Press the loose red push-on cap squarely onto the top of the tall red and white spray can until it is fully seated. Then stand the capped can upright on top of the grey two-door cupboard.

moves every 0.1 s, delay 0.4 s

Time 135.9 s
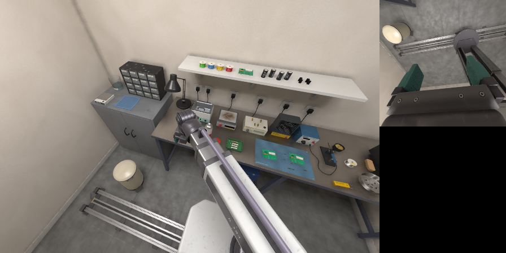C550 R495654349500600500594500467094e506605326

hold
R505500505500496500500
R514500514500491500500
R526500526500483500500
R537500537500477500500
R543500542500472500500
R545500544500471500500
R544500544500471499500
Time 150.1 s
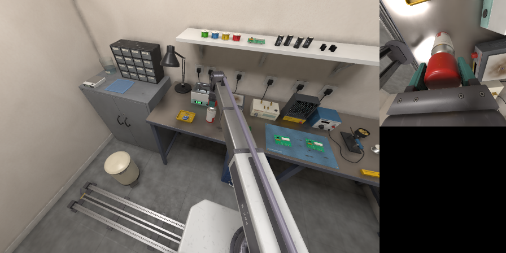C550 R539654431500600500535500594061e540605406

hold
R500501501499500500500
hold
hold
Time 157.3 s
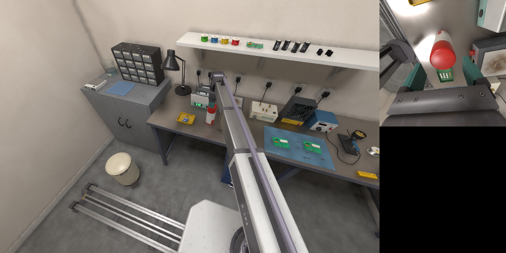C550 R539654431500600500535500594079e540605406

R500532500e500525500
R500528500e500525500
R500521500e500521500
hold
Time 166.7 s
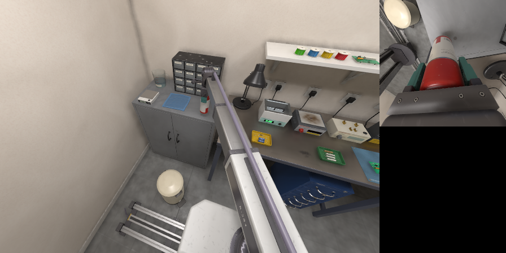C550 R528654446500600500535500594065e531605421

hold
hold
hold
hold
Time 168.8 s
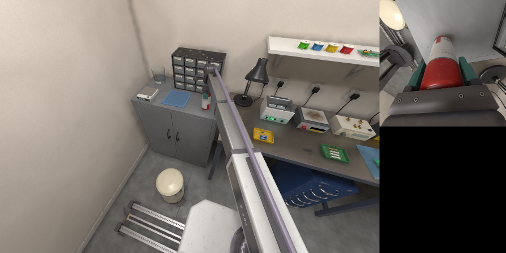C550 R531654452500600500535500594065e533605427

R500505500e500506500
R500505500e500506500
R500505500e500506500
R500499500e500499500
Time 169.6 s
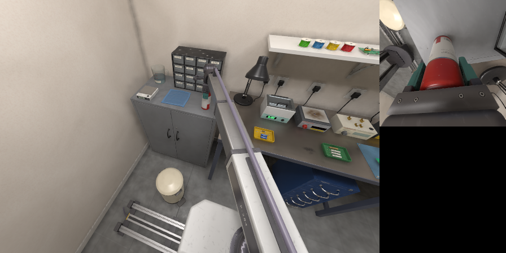C550 R531654452500600500535500594065e533605428

R500501501500500500529
hold
hold
hold
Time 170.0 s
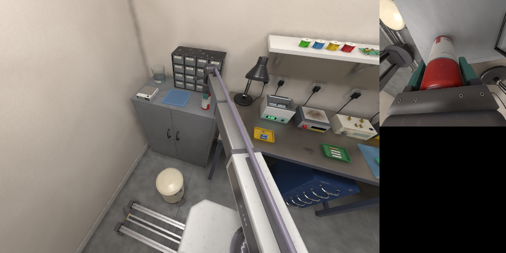C550 R531654452500600500535500594065e533605427

hold
hold
hold
hold
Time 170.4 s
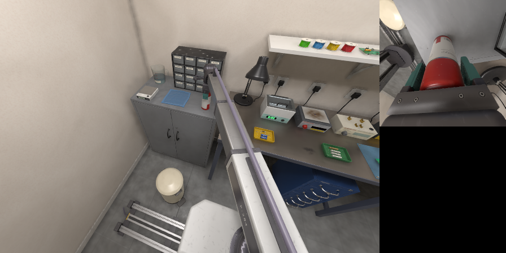C550 R531654452500600500535500594081e533605427

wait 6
R500498500
R500493500e500493500
R500485500e500485500
R500477500e500479500
R500470500e500475500
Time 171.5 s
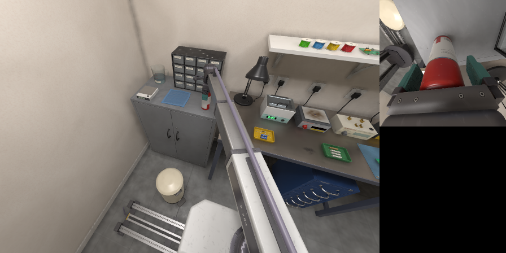C550 R531654452500600500535500594094e533605427

R500467500e500474500
R500467500e500474500
R500468500e500475500
R500468500e500475500
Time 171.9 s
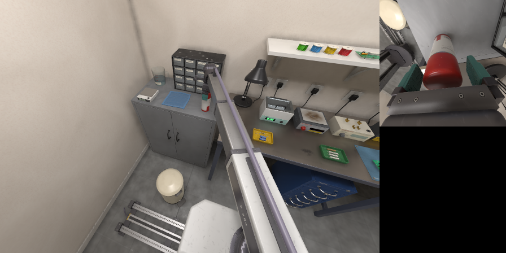C550 R531654452500600500535500594094e533606427

R500468500e500475500
R500468500e500475500
R500470500e500475500
R500476500e500476500
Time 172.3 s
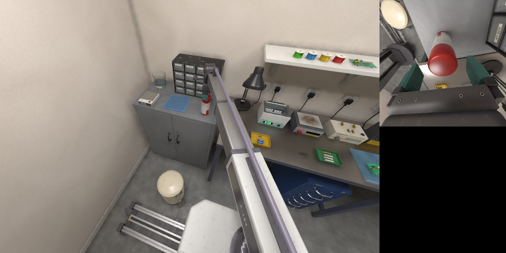C550 R531654452500600500535500594094e533605427

R500484500e500484500
hold
R500500500
hold
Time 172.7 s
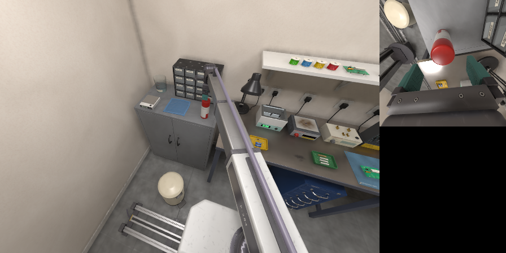C550 R531654452500600500535500594094e533605427

hold
hold
hold
hold
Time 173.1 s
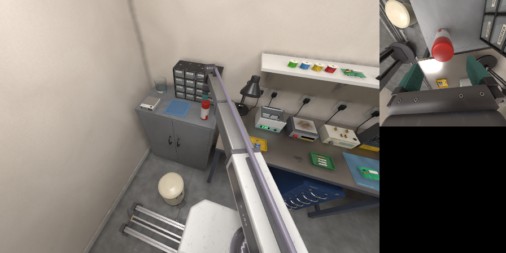C550 R531654452500600500535500594094e533605427

hold
hold
hold
hold
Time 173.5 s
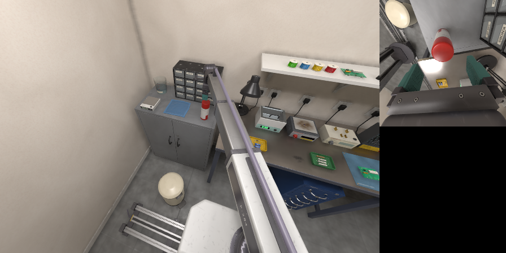C550 R531654452500600500535500594094e533605427

hold
hold
hold
hold
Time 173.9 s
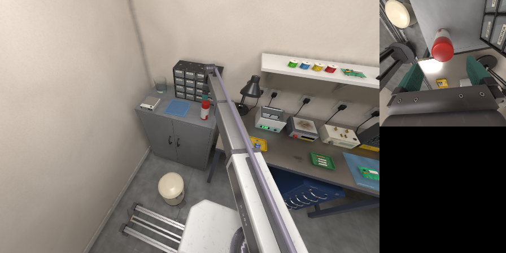C550 R531654452500600500535500594094e533605427

done
